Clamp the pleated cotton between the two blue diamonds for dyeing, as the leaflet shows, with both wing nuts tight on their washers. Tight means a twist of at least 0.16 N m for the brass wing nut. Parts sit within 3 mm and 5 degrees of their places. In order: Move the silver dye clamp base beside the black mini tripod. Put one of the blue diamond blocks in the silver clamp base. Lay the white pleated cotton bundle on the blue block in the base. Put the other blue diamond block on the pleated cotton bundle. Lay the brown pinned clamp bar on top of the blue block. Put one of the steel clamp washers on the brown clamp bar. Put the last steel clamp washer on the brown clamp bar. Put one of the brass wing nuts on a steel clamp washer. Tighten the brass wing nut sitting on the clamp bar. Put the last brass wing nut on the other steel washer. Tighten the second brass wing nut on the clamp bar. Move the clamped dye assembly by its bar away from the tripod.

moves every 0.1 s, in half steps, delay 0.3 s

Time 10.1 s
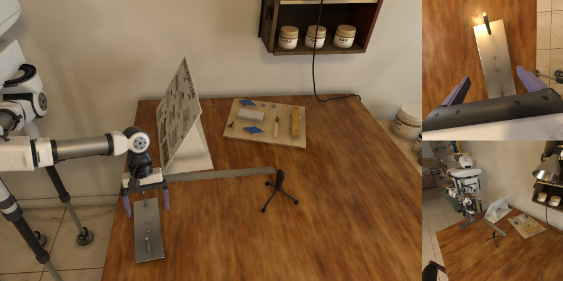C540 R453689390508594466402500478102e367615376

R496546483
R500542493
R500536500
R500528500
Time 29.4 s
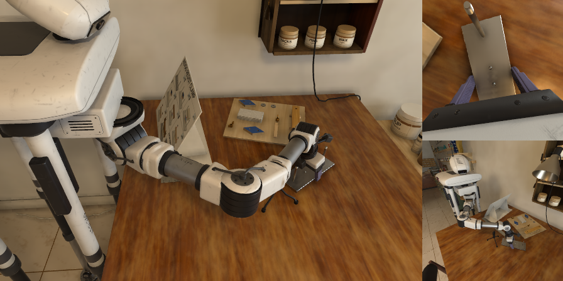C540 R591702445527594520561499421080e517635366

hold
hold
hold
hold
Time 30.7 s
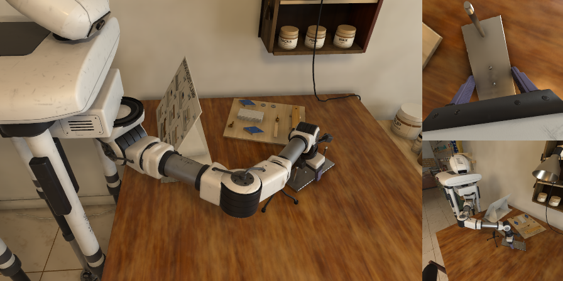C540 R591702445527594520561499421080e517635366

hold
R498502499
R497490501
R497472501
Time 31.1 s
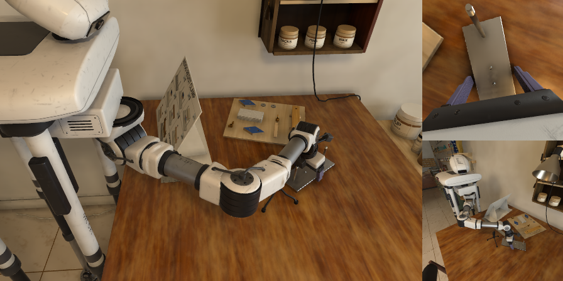C540 R591701445527594520561499421091e517635366

R496444502
R493422507500502500474
R479410525503508499500
R468414543502514497500
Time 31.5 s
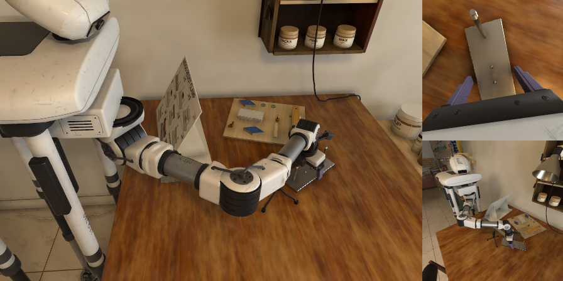C540 R590698446527594520561499421091e517634366

R451438566503516495500
R440466580503518495500
R433488587502518497500
R432496589502520497500
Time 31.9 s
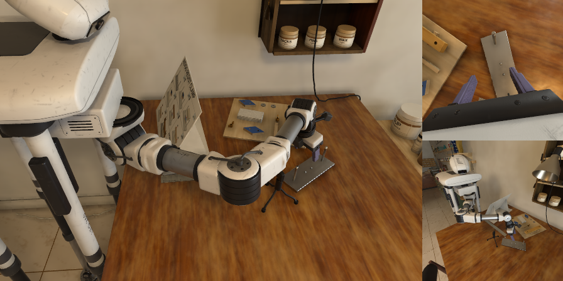C540 R586680452530593519555500417066e516625366

R432500589503518495500
R430500588503518495500
R431500586502520497500
R432500589502520497500
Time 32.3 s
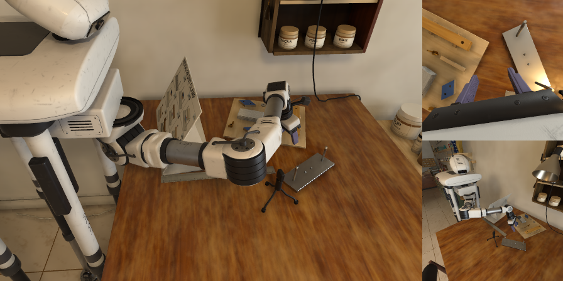C540 R572678470536592517544500410065e519618375

R432502589502520494500
R434506586502520494500
R444516573502518494500
R457530556502518497500
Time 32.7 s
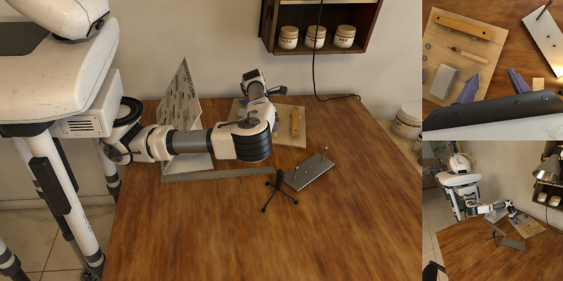C540 R557678491542590513530500405065e525614394

R475534532502512497500
R490530512
R497518501500500500500
hold
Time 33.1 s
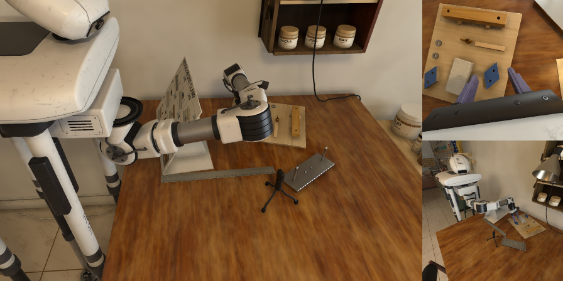C540 R548683503546588509518500402065e527615410

hold
hold
hold
hold
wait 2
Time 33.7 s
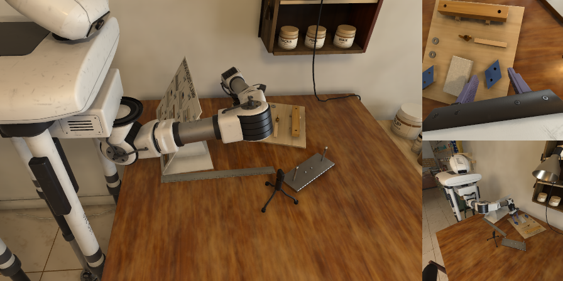C540 R547685503546588509518500402065e528616410

hold
R503502499
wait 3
R501510503500500500492
R502522504
R504536505500502500500
R506542506
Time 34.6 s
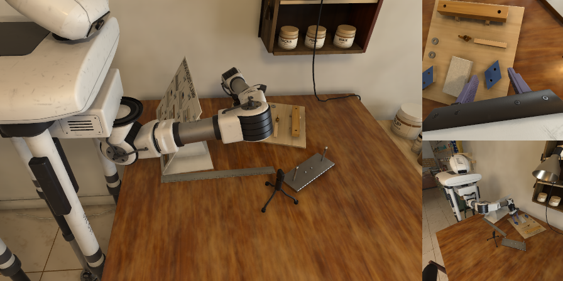C540 R548685503546588509518500402065e528616410

R504542505500502500500
R502536504
R502530501
R500522500
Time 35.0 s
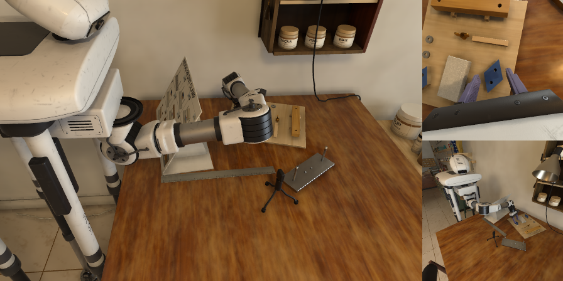C540 R548692504546588508517500401057e528620412

R500512500
R500504500
hold
R500500500500500500460
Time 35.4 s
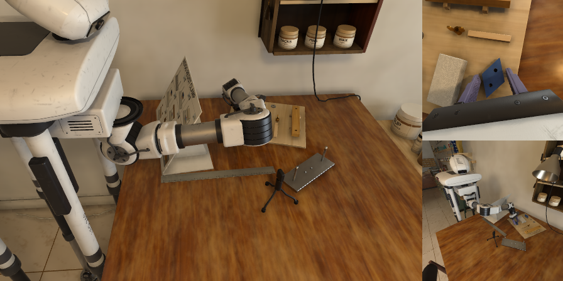C540 R549698504546588508517500401057e529624413

R500500500500500500460
R500500500500500500460
R500500500500500500460
R500500500500500500490
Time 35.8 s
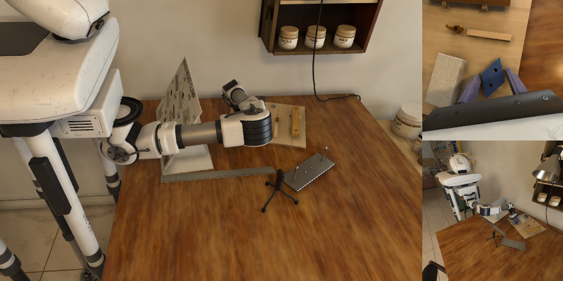C540 R549699504546588508517500401056e529624413

R500500500500500500490
R500500500500500500490
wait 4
R500486500
R501470498
R506442494500496500500
R511424486500488500500
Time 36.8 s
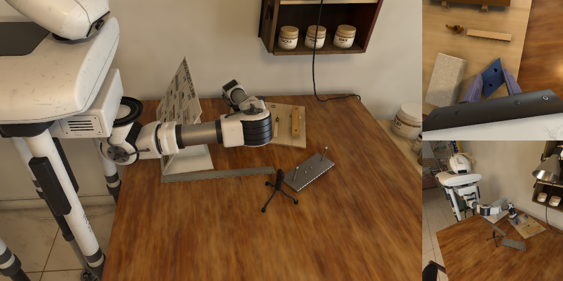C540 R549699504546588508517500401044e529624413

R530424464500476500500
R546440442500466500500
R560464424500462500500
R565484416500460500500
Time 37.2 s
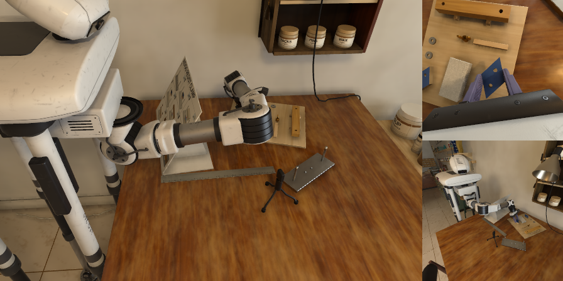C540 R550686502546588511522500403044e528618410

R567496413500460500500
R568500411502460501500
R568500411500460500500
R568500411500460500500
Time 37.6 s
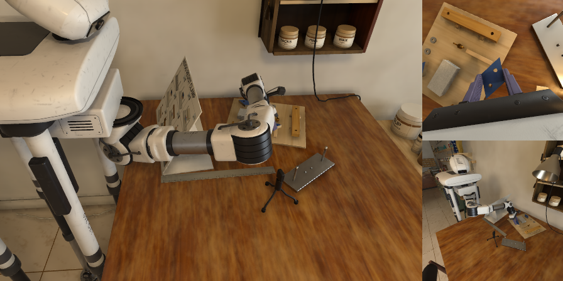C540 R562680486541588522548500412044e524615389

R567500413500460500500
R567502413500460500500
R566504414498460499500
R560510420498460499500
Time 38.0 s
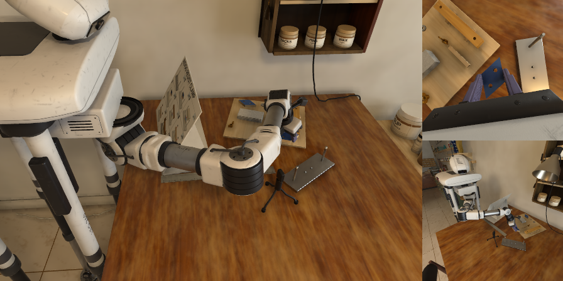C540 R576680468533589532570500429044e518621370

R544524438498464499500
R528534459500468500500
R516536479500480500500
R507530493
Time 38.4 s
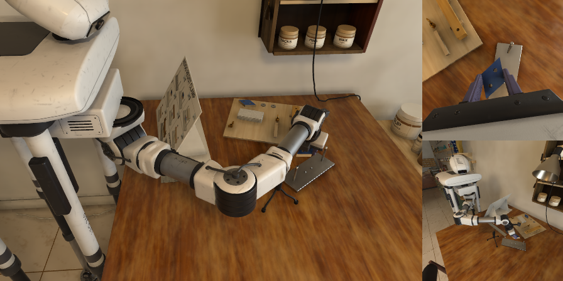C540 R588681451523589540587500451044e514629362

R500518500
hold
R500502500
hold
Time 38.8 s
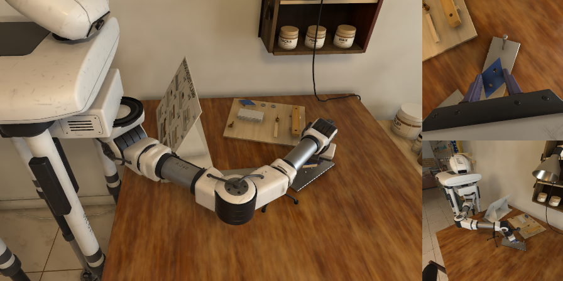C540 R591688447518589542592500461044e514636362

hold
hold
hold
hold
hold
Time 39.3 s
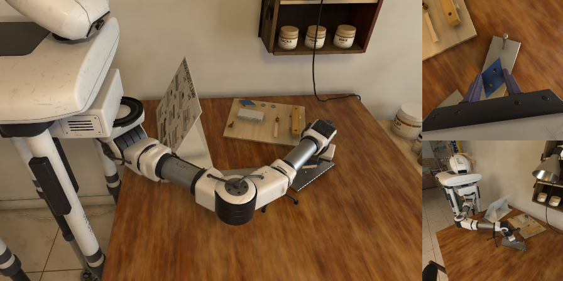C540 R591688447518589542592500461044e514636362

R500510500
R500520500
R500532500
R500534500501498498500
R499530502
R500522500
R500516500
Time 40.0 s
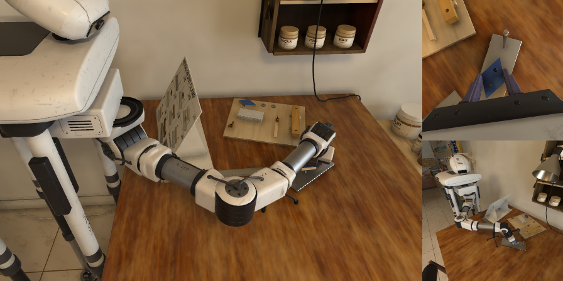C540 R591692447518589542592500461044e514638362

R500514500
hold
hold
hold
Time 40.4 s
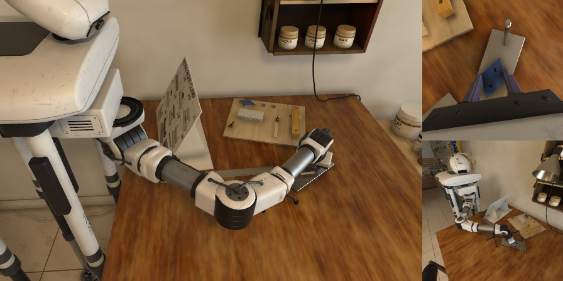C540 R591697447518589542592500462044e514641362

R500500500500500500514
R500500500500500500512
hold
hold
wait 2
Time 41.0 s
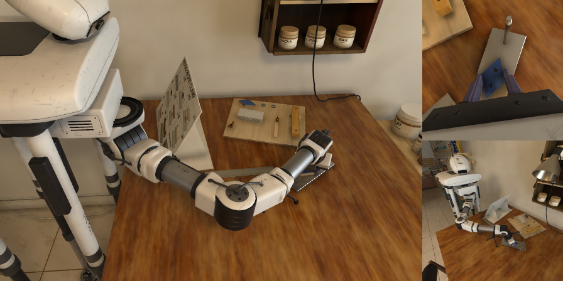C540 R591698447518589542592500462050e514641362

R500492500
R500480500
R499458502500504500500
R497436508500510500500
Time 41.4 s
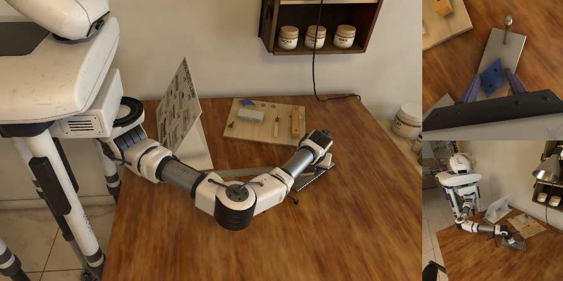C540 R591698447518589542592500462056e514641362

R491430522502520501522
R480442542503530499500
R470462562501538498500
R463478576501540498500
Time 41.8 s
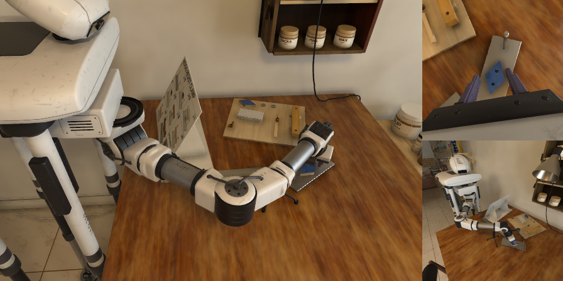C540 R590687449521589541589500455056e514634361

R458488585501540498500e522458544
R455496590501540498500e527466558
R454500591503542499500
R453500593503542499500
